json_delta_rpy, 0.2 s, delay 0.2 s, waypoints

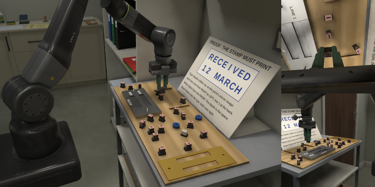R 588 115 83, 1 0 -100, 99 -17 0, 17. Base. Camera 108 -727 554, 36 81 -46, 91 -41 0

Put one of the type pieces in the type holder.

{"arm": {"position": {"x": -71.7, "y": -14.6, "z": -5.3}, "rotation": {"roll": 0.2, "pitch": 0.2, "yaw": 3.8}, "grip": 0.12}, "base": {"forward": 0.1, "left": 0.0, "turn_left": 0.0}}
